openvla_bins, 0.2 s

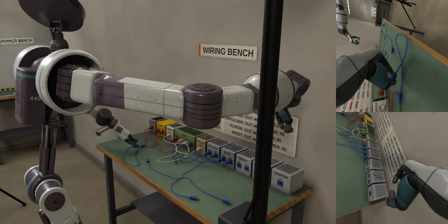R 496 79 1304, 22 94 25, 4 -27 96, 14, tips 24 34 133, 26 83 136, 9 55 93. L -198 197 1866, 59 58 56, -58 -19 80, 1, tips 21 -43 152, 24 -74 154, 9 -56 79. Base. Camera 739, -2 -96 -27

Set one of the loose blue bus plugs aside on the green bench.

128 128 128 128 128 128 30 128 128 128 128 128 128 128 128 128 114 127 132 128 89 116 1 128 128 128 128 128 128 128 128 128 128 128 128
